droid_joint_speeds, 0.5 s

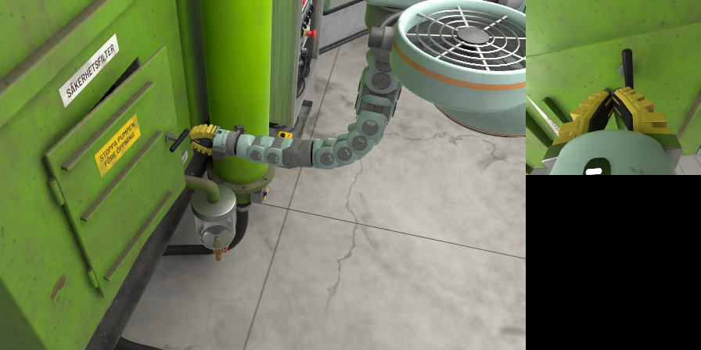R joints 2 0 -11 20 -11 3 80, 712 66 1260, 100 0 0, 0 1 -100, 0. Torso joints 990. Camera 266 1021 2133, 18 -69 -70, -96 -26 1

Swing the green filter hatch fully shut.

[0.00, 0.00, -0.01, 0.01, -0.07, -0.01, 0.06, 1.00, -0.065]
